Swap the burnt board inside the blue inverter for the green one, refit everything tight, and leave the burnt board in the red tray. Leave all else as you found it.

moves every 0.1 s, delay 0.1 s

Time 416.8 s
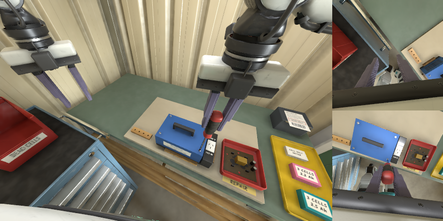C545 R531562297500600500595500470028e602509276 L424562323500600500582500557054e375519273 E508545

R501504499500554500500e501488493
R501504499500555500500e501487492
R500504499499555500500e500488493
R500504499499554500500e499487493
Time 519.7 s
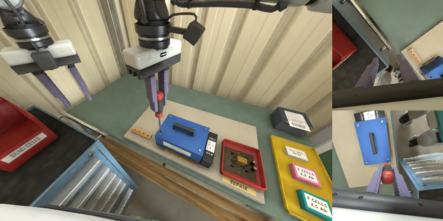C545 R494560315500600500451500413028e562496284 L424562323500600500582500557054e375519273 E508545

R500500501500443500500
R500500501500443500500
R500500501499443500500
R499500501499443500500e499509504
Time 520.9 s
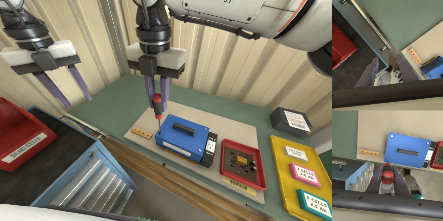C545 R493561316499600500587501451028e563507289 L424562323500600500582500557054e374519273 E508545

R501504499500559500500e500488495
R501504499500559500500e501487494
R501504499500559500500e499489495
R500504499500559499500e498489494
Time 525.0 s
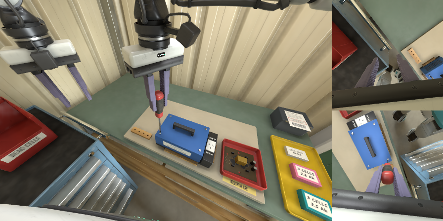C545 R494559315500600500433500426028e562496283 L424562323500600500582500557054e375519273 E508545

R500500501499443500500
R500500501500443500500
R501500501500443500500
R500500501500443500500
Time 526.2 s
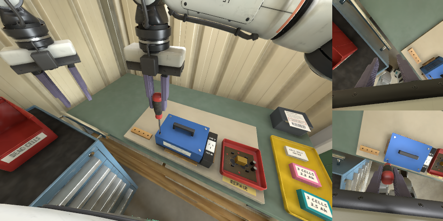C545 R493561316500600500595500468028e562507289 L424562323500600500582500557054e375519273 E508545

R501504500500557500500
R501504499500558499500
R501504499500559499500e500489495
R501504499500559500500e500487494
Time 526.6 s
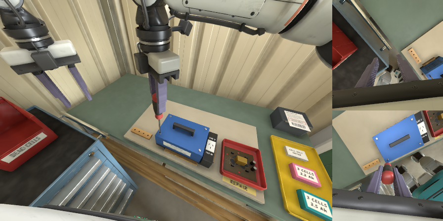C545 R494561315500600500528500404028e563503287 L424562323500600500582500557054e375519273 E508545

R501504499500559500500e499488494
R500504499500559499500e498488494
R499504499500559499500e497488494
R499504499500559499500e496488493
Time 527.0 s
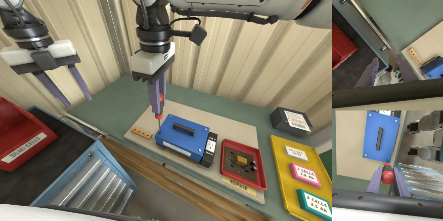C545 R493562315500600500453500412028e563499285 L424562323500600500582500557054e375519273 E508545

R500504499500559500500e496488493
R500504500500559500500e496487492
R499504500500559500500e494487492
R499504500500559499500e492487491
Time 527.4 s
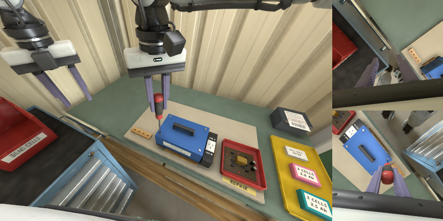C545 R493562315500600500400500493028e560492281 L424562323500600500582500557054e374519273 E508545

R499504500500559499500e492487490
R499504500500559500500e491487490
R499504500500559500500
R499504500500559499500
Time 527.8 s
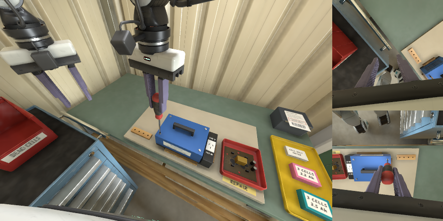C545 R493561315500600500424500565028e558487278 L424562323500600500582500557054e375519273 E508545

R499504501500559499500
R500504501500559500500
R500504501500559500500
R500503501500555500500
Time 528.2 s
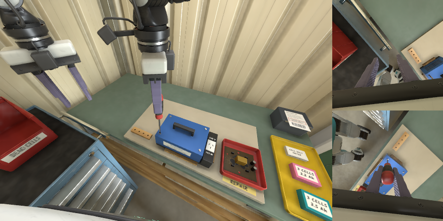C545 R493561315500600500502500600028e553482273 L424562323500600500582500557054e375519273 E508545

R500499500500531500500
R500494500500502499500
R500493499499473500500
R500497499499452500500
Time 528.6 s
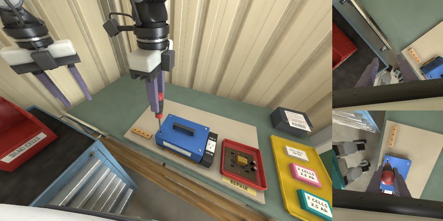C545 R493560315501600500530500595028e550479269 L424562323500600500582500557054e375519273 E508545

R501500500500445500500
R500500500500443501500e510509510
R500500499500443501500
R500500499500443500500
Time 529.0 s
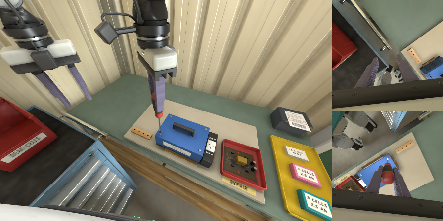C545 R493560315500600500448500586028e555483274 L424562323500600500582500557054e375519273 E508545

R501500500500443500500
R501500500500443500500
R501500499500443500500
R501500500500443500500
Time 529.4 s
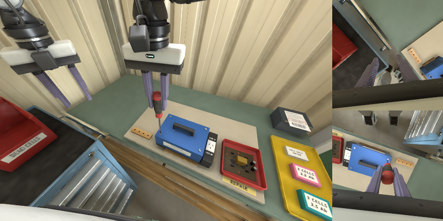C545 R493560315500600500401500515028e559489279 L424562323500600500582500557054e375519273 E508545

R501500500500443500500
R501500500500443500500
R501500501500443500500e504511506
R500500501499443500500
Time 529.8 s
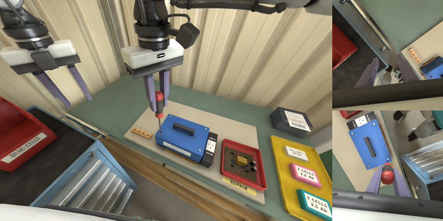C545 R494560315500600500425501434028e562495283 L424562323500600500582500557054e375519273 E508545

R500500501499443500500
R500500501500443500500
R500500501500443500500
R500500500500443500500e501508504
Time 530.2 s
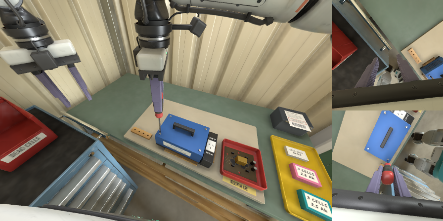C545 R494560315500600500503500400028e562501286 L424562323500600500582500557054e375519273 E508545

R500500501500443500500
R500500501500443500500
R499500500499443500500
R499501500499446500500
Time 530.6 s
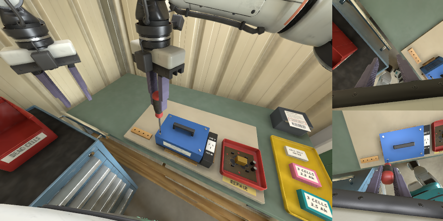C545 R493560316500600500585500448028e562506289 L424562323500600500582500557054e375519273 E508545

R499505500500467500500
R500509500501489500500
hold
R500505500
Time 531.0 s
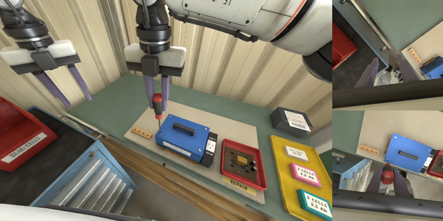C545 R493561316499600500597501475028e563509290 L424562323500600500582500557054e375519273 E508545

R500505501499500499500
hold
hold
R501505500500523500500
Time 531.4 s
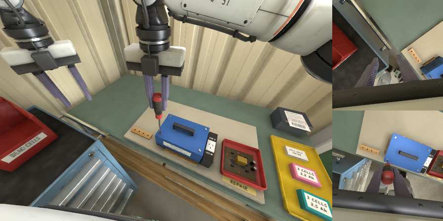C545 R493561316500600500597500475028e562509290 L424562323500600500582500557054e375519273 E508545

R501505500500546500500
R501504500500554499500e501490496
R501504499500555499500e501489495
R501504499500555500500e501490496
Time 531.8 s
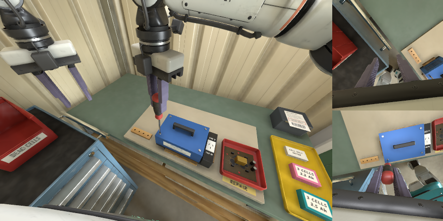C545 R493562316500600500563500422028e563506289 L424562323500600500582500557054e375519273 E508545

R501504499500554500500e500491496
R500504499500554500500e499490496
R500504499500555499500e498490495
R500504499500555499500e498490495
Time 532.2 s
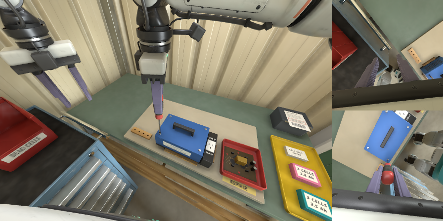C545 R494562315500600500485500401028e563502287 L424562323500600500582500557054e375519273 E508545

R500504499500555500500e498490495
R500504500500554500500e497489494
R499504500500554500500e496489493
R499504500500555499500e495488493
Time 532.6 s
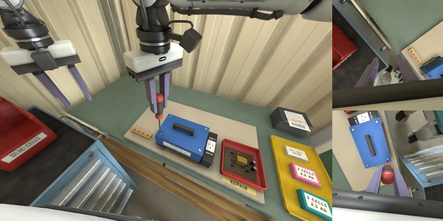C545 R493562315499600500418500443028e562497284 L424562323500600500582500557054e374519273 E508545

R499504500500555499500e494488493
R499504500500555500500e494488492
R499504500500555500500e494488491
R499504500500555499500e492488491
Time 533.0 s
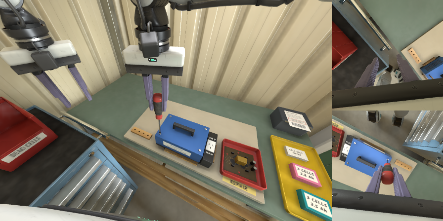C545 R493561315500600500402500521028e560491281 L424562323500600500582500557054e375519273 E508545

R499504500500556499500e491488491
R500504501500557500500e491488490
R500504501500553500500e491489490
R500504501500534500500e493493494
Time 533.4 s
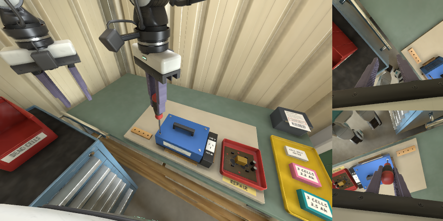C545 R493561315500600500448500585028e557486277 L424562323500600500582500557054e375519273 E508545

R500504500500514499500
hold
R500504500499504500500
hold
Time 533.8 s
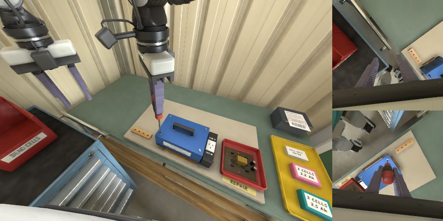C545 R493561315500600501463500593028e555484275 L424562323500600500582500557054e375519273 E508545

R501504500499503500500 L503499500499499499500
R501503500500496500500 L516495500498495494500
R501501500500490500500 L530490501498490489500e505493505
R500498500499492500500 L537488501497487487500
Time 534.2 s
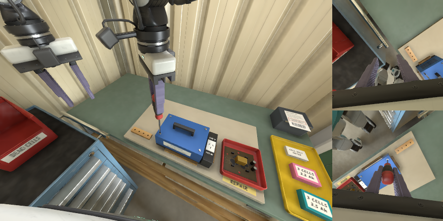C545 R493561315500600500459500591028e556484275 L429560323506600499579496561054e375519274 E508545

R500493500 L538487501496486486500
R500483500 L538486500495487486500
R501475500501499501500 L537486500495487486500
R504478502502492505500 L538486500494487486500
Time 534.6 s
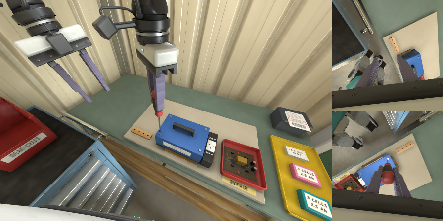C545 R493557315500600500455500589028e556484275 L446554324527596496562486577054e378516276 E508545

R508484505503483510500 L538486500493487486500
R514492507505475516500 L538486501493488486500
R517498508508469520500 L537486500492489486503e504498504
R518501509511466521500 L537486500491489487500
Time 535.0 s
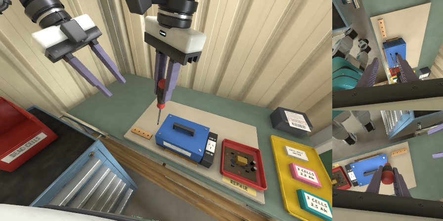C545 R497551317480598504432484571028e570484274 L463548324547588493543484589054e380516279 E508545

R518502509514467521500 L537485501491489487500
R518501509518468521500 L536485501490489487500
R518500508519471519500 L536485500490489487500
R512500505512482511500 L537485500490490487500
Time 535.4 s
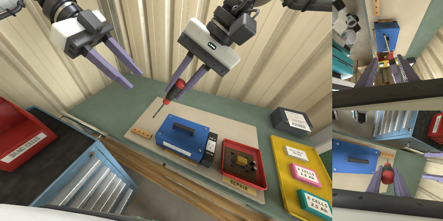C545 R505551321448585508418447523028e599499273 L479541324565576491524491597057e383515282 E508545

R504500502504494504500 L533486500490492487500
L518491501493495492500
L506497500
R500500499
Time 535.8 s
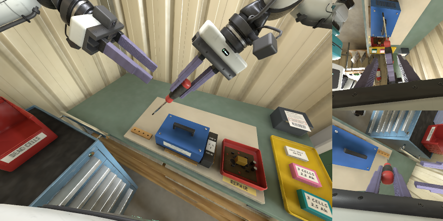C545 R507551322441580508420440511028e606507271 L490536324575565489514501599057e385516285 E508545

hold
L501502500
L510510499
L521518498
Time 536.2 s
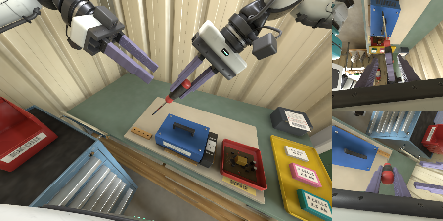C545 R507551322441580508420441511028e606507271 L491537324576564490513500599057e385517285 E508545

L526521497
L526522497500500499500
L523520497e509500508
L521519497e508499507
